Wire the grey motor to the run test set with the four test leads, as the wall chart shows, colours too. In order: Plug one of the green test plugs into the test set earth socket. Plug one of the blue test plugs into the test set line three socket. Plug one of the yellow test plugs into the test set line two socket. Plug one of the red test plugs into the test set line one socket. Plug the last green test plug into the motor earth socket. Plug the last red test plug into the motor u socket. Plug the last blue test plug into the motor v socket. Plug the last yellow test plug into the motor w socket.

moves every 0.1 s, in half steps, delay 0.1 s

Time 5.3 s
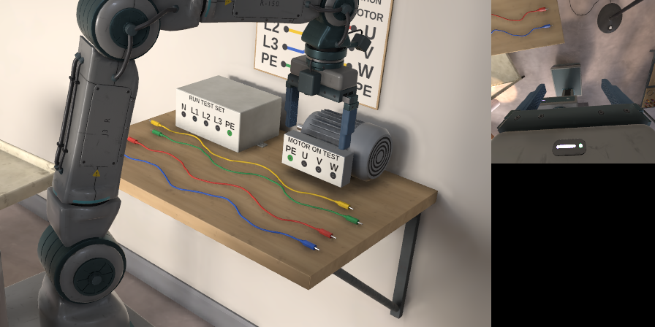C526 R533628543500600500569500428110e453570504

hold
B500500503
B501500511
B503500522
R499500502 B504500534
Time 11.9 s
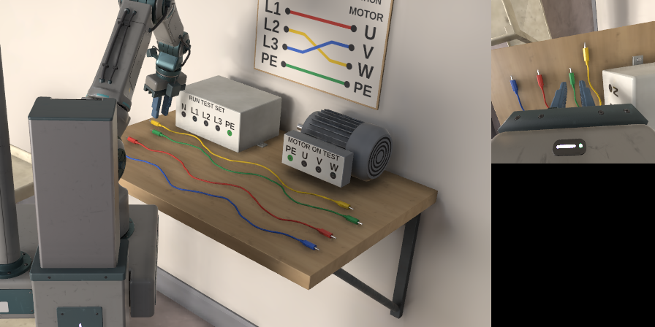C526 R447703734482597517570501572024e448600651

R498504499502496501500
hold
hold
R497510501
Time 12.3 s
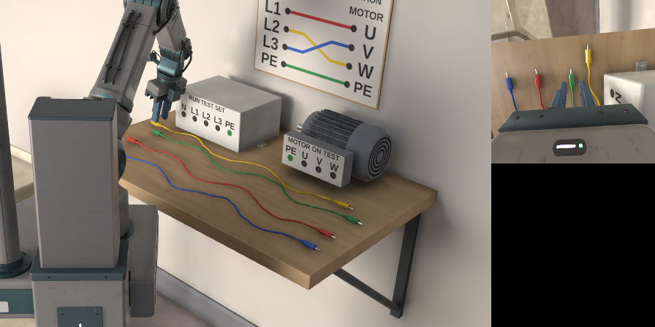C526 R447705735480596518567500574024e448600651

R494524499
R492536498
R494542499
R496538500
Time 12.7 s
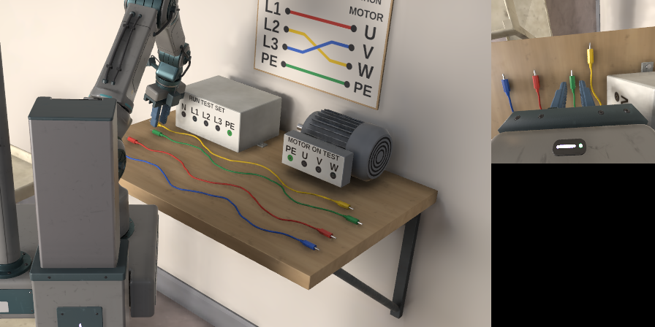C526 R446710734480596518567500574024e449603653

R500530500
R500518500
R500514500
R500510500
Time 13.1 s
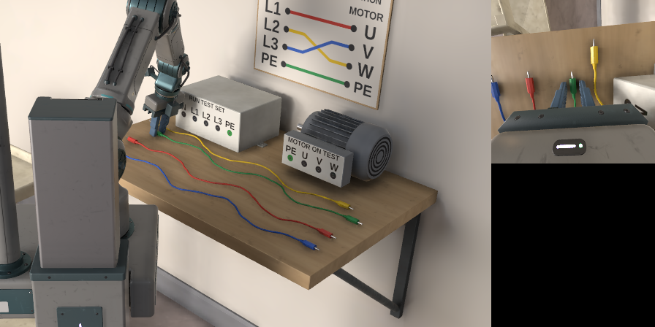C526 R446716734480596518567500574024e449605655

R500512500
hold
hold
R500512500498500499476
hold
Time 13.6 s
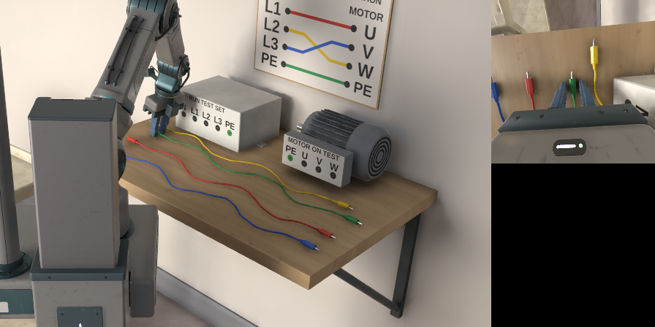C526 R446716735481597517567500574011e449605655

hold
hold
R501502498
R501482498500502500500
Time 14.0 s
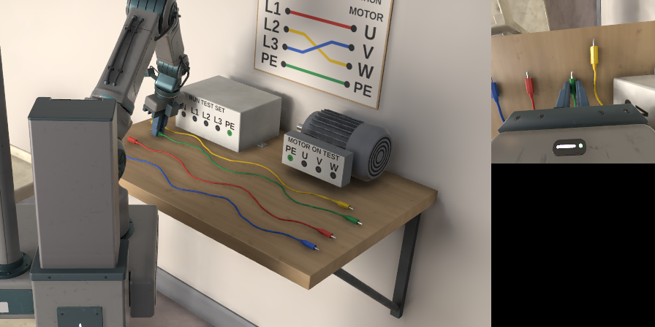C526 R446716735481597517567500574011e449605655

R506462494500510500500
R511452488500520500500
R517456482500528500500
R521464477500532500500
